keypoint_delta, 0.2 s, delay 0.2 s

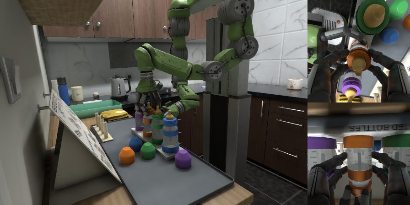R -29 277 799, -85 28 -44, 46 0 -89, 50, tips 19 -31 145, 18 35 147, -18 35 147, -18 -31 145. L -34 221 796, 0 100 0, -75 0 -67, 38, tips 21 26 146, 18 -28 146, -18 -24 145, -18 25 146. Base. Camera 354, -1 22 98, 100 5 0

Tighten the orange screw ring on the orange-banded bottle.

R500500502500501498506501492t500499499i500501500m500501500r500498500 L501499500495499499503499503t500501500i500499500m500499500r500501500 B500500500
